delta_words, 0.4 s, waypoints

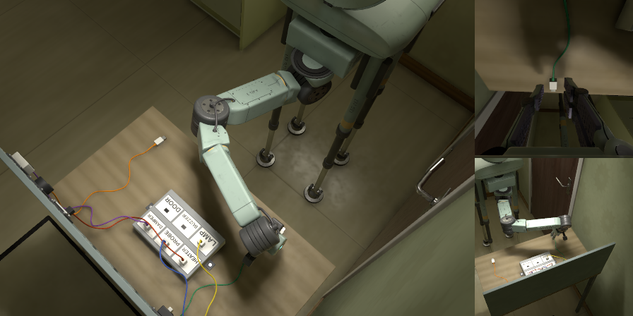R 132 1182 338, 23 94 27, -76 0 65, 36. Camera 1250, 3 90 44, 100 -3 0

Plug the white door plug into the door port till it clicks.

R right 11 down 41 away 11 tipaway 0 close 6
